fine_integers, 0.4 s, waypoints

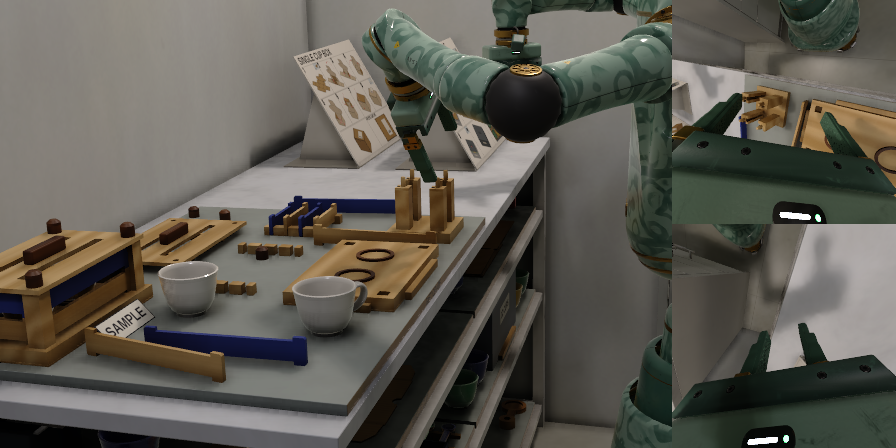R 400 -346 179, 0 0 -100, 87 50 0, 40. L 435 203 192, -20 -49 -85, 10 85 -51, 110. Base. Camera 97 1752 500, 30 -92 -26, -95 -30 -5
39961,-34587,17873,-15725,-27183,74,3990,43453,20255,19222,-2252,-28644,7809,11000,0,0,0

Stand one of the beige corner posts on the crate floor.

39966,-34587,17914,-15722,-27179,50,3990,45486,5133,20682,-692,-30863,1028,11000,0,1,1
